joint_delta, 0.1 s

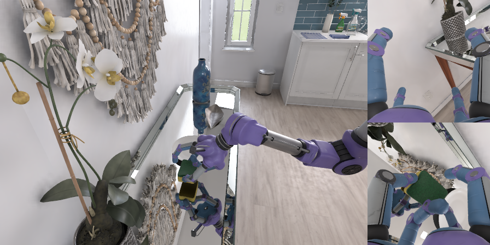R joints 1 13 115 31 -91 132, 618 -340 884, 62 -11 -77, -18 -98 -1, 77, tips 0 -48 179, 61 0 179, 0 49 180, 25 0 113. L joints -5 35 86 141 -49 25, 640 337 906, 77 -63 -7, -58 -74 35, 195, tips 0 110 179, 110 0 179, 0 -110 179, -110 0 179. Camera 584 248 1466, 7 -84 -54, -100 -6 -3

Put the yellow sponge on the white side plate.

R502500501503496502485t500503499i500500500m500497499r500500500
